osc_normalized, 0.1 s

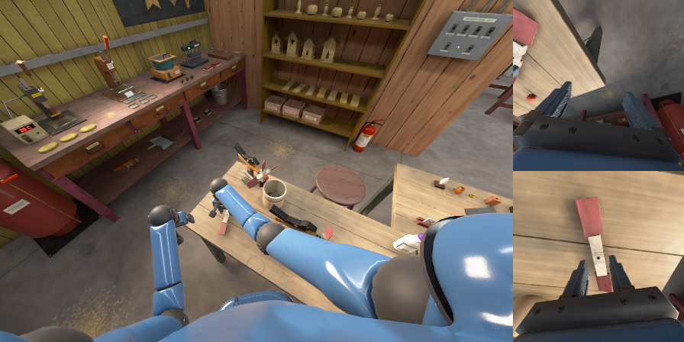R 550 73 57, 0 0 -100, 37 93 0, 39. L 492 279 110, 29 4 -96, -20 98 -2, 94. Base. Camera 109 -11 877, 64 -11 -76, -17 -99 0

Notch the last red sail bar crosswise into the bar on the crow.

[0.000, 0.000, 0.000, 0.000, 0.000, 0.000, 0.17, 0.000, 0.000, 0.000, 0.000, 0.000, 0.000, -1.00, 0.000, 0.000, 0.000]
